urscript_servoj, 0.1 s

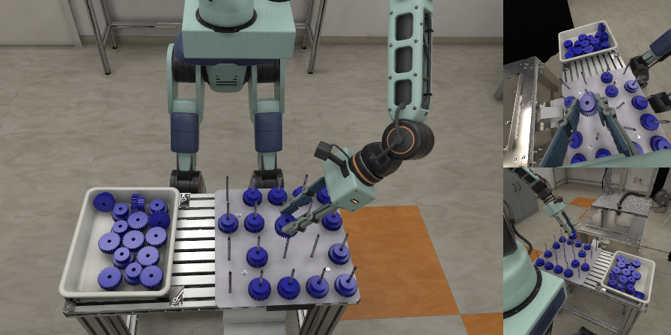R joints -57 65 -38 85 5 57 118, 506 129 174, 0 -59 -80, -100 -1 1, 34. Torso joints 346. Base. Camera 958 -6 871, -64 6 -76, 5 100 4
servoj([-0.9891, 1.1420, -0.6704, 1.4903, 0.0845, 0.9896, 2.0542])
rq_move(193)
set_torso([0.346])
set_base([0.000, 0.000, 0.0000])

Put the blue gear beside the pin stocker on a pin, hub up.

servoj([-1.0099, 1.2229, -0.6751, 1.4083, 0.0745, 1.0428, 2.1038])
rq_move(211)
